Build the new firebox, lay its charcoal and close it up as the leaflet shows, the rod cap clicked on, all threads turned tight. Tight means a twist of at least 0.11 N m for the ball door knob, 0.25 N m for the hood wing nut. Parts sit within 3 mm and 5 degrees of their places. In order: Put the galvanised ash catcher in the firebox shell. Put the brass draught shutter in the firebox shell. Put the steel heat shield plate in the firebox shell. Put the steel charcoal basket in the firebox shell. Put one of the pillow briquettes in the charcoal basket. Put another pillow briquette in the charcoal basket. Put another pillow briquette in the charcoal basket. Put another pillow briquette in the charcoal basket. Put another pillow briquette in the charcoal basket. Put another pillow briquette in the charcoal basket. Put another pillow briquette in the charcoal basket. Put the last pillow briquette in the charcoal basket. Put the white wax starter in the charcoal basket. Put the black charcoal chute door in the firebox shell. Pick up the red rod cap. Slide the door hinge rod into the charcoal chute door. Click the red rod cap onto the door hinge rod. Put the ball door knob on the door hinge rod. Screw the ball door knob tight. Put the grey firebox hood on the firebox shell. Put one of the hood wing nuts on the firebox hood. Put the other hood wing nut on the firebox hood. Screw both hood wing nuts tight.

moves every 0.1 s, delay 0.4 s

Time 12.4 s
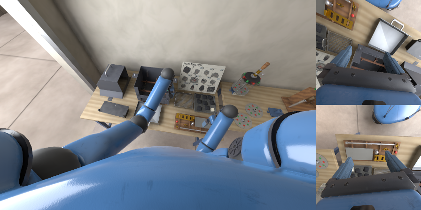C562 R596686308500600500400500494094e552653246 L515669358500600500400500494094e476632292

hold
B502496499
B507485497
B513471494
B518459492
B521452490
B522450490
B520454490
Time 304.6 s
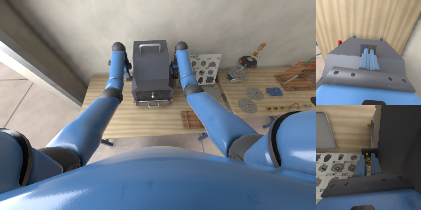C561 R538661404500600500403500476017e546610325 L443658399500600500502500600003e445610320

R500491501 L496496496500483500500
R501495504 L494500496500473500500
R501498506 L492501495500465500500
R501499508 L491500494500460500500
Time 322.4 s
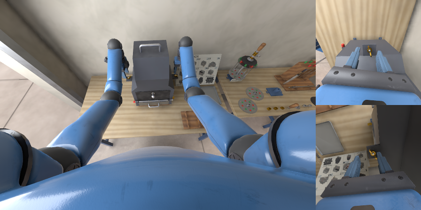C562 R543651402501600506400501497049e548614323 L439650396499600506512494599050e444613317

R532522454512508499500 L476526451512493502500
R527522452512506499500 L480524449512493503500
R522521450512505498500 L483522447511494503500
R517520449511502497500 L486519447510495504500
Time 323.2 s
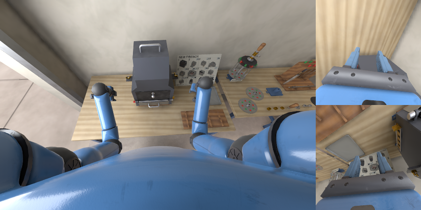C562 R572669365509590542403499524049e557649274 L417670356490590542491457590050e441650265

L499502497
R500502501500500500500 L500501502500500500500
R499501501
hold
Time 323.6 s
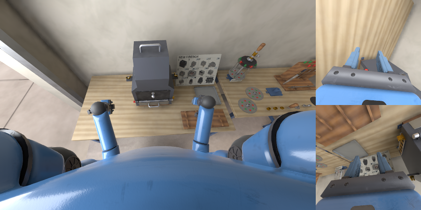C561 R575674350511585551402500521049e554653248 L414674341484585550490448585050e447653241

R500499499
hold
hold
hold
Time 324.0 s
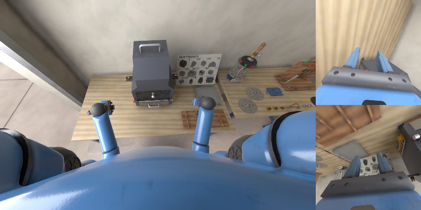C562 R575675349511585552402500521049e553653245 L414675340483585551490448585050e448653239

hold
hold
hold
hold
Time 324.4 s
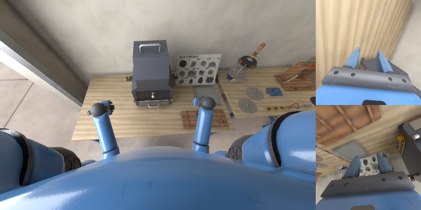C561 R575675349511585552402500521049e553653246 L414674340483585551490448585050e448653239

hold
hold
hold
hold
hold
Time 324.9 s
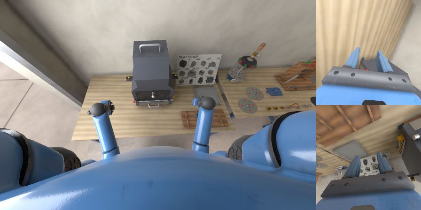C561 R575674349511585552402500521049e553653246 L414674340483585551490448585050e448653239

hold
hold
hold
hold
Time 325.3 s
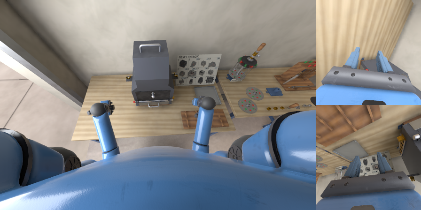C562 R575675349511585552402500521049e553653246 L414674340483585551490448585050e448653239

done
